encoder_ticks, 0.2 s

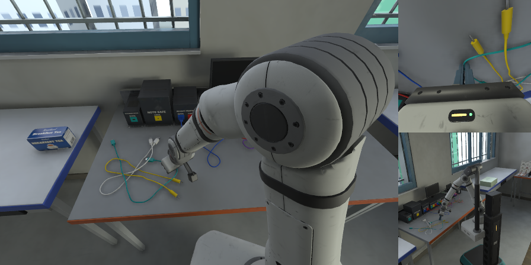R joints -54 17 129 4 14 -6, 333 378 16, 19 29 -94, -83 56 0, 2. Torso joints 391. Base. Head 17 46. Camera 1 174 603, 66 21 -72, 30 -95 0
1436,2241,3519,2093,2203,1978,2,391,0,0,2048,2246,2569

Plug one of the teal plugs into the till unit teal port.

1436,2242,3519,2093,2202,1978,18,391,0,0,2048,2246,2569
